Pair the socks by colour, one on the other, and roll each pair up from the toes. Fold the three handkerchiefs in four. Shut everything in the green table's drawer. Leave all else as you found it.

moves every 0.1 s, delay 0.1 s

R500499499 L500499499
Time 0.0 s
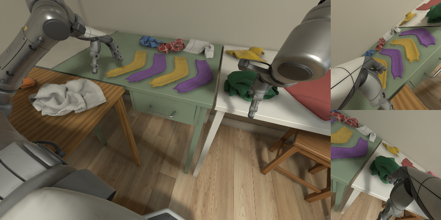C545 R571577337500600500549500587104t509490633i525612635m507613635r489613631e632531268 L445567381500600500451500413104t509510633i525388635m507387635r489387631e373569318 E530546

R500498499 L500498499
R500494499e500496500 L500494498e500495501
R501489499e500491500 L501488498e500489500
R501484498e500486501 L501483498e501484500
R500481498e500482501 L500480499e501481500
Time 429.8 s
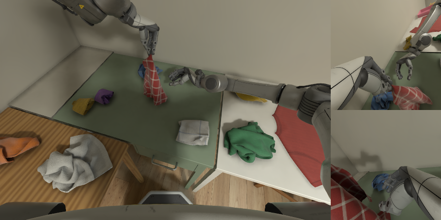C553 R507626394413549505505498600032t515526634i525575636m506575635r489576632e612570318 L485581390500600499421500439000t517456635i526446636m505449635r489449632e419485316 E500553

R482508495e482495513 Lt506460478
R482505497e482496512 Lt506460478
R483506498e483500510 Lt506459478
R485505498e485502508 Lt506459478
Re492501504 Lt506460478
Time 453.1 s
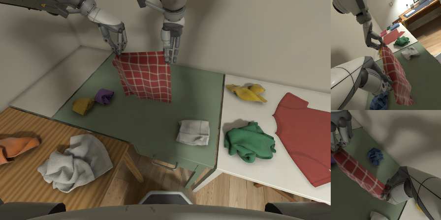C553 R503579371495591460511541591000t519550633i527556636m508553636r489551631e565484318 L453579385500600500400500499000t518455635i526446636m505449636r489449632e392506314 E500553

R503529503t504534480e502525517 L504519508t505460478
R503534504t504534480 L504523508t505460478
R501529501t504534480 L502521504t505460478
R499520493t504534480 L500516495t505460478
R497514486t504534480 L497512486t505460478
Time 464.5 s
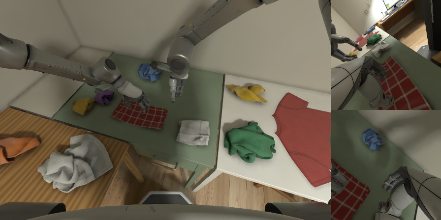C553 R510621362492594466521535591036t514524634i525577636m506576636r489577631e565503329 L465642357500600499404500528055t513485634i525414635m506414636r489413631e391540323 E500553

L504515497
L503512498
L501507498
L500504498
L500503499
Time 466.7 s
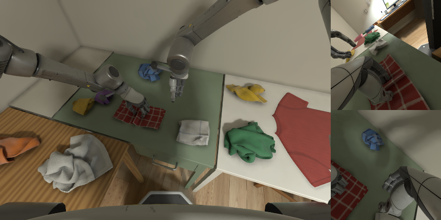C553 R510621362492594466521535591036t514524634i525577636m506576636r489577631e565503329 L466648357500600499404500528028t515472634i525428635m506428635r489432631e392544324 E500553

Lt501495500i500505500m500504500r500505500
Lt501495500i500505500m500504500r500505500
Lt501495500i500505500m500504500r500505500
Lt501495500i500505500m500504500r500505500
Lt501495500i500506500m500504500r500505500
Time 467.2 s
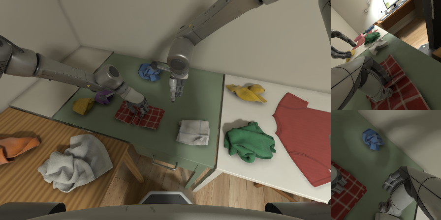C553 R510621362492594466521535591036t514524634i525577636m506576636r489577631e565503330 L466648357500600499404501528015t516466635i525434636m506435635r489440631e392544324 E500553

Lt501494500i500506500m500504500r500505500
Lt501494500i499507500m500504501r500505500
Lt501494499i499507499m500505500r500506500
Lt501493500i499502499m500505500
Lt501497499m500506499
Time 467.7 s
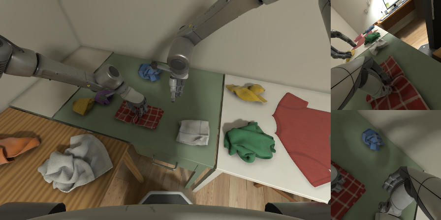C553 R510621362492594466521535591036t514524634i525577636m506576636r489577631e565503330 L466648357500600499404501528006t516462636i525439637m506440636r489448632e392544324 E500553

Lm500506499
Lm500507499
Lt501489497i499506498m500503498r500499500
Lt503474491i498513495m500506496
Lt505461482i497520491m499509494
Lt506458479i496523489m499512494
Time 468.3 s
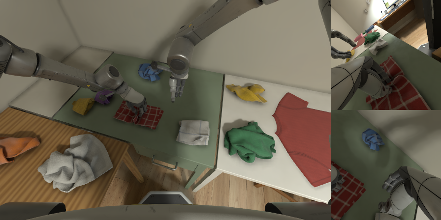C553 R510621362492594466521535591036t514524634i525577636m506576636r489577631e565503330 L466648357500600500404500528003t517460635i525439636m507443636r489448632e392544324 E500553

Lt505460479
Lt505461480i493521490m499512494
Lt505461480i494522490
Lt505461479i495523489
Lt505461479r500501500
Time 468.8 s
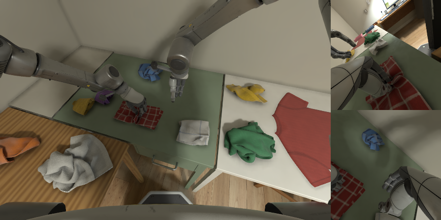C553 R510621362492594466521535591036t514524634i525577636m506576636r489577631e565503330 L466648357500600500404500528000t517458634i525439636m505444635r489448632e392544324 E500553

Lt505461479
Lt505463480i493520490
Lt505463480
Lt505462480
Lt505462480i492519491
Lt505462480
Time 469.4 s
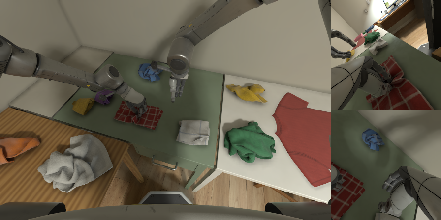C553 R510621362492594466521535591036t514524634i525577636m506576636r489577631e565503329 L466648357500600500404500528000t517456634i528443635m505443636r489448632e392544324 E500553

Lt505462480
Lt505463480i494521490m500513493
Lt505463480
Lt505463480
L501501499t505463480
Lt505463480
Lt505463480
Lt505463480
Lt505463480
Lt505463480
Lt505463480
Lt505463480
Lt505463480
R502499499 L500500499t505463480
R506498501502500502500 L500496499t505463480
R510496503503500504500e520505500 L501491499t505463480
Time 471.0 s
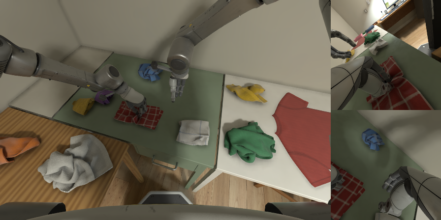C553 R511621362492594467520534592036t514524634i525577636m506576636r489577631e566503329 L466648357500600500404500528000t518455634i526442635m505443636r489448632e392544324 E500553

R514494504503500506500e531508499 L501486499t505463480
R517494505504500507500e532506497 L501484498t505464480e502488501
R519494505505499507500 L501482499t505464480
R519493506505499508500 L501481499t505464480
R520493507505500508500 L502478498t505464480
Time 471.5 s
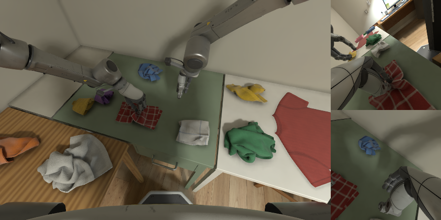C553 R519618366480594474515529594036t514524634i525577636m506576636r489577631e581503326 L466639357500600500404500528000t518454634i526442636m505444635r489448632e392536323 E500553

R522493508505500509500e537508492 L503474498t505464480
R523493507505500509500e543514490 L506471497t505464480
R524493508506500509500 L509470496t505464480
R524493508506499509500 L511471495t505464480
R523492508506499509500 L510473495t505464480
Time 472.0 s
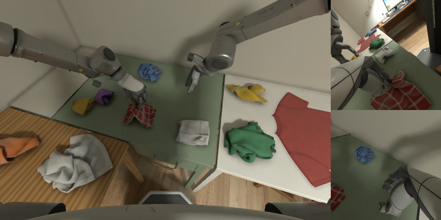C553 R530614371465592483511522597036t514524634i525577636m506576636r489577631e601507320 L469625355500600500404500528000t518454634i526442636m505444635r489448632e391526321 E500553

R522493508506500509500 L511478494t505464480
R521493508505500509500 L512481494t505464480
R520494507505500509500e529516486 L514483494t505464480
R519494507505499509500e531521485 L516484493t505464480
R518495506505499508500e527521486 L518485492t505464480
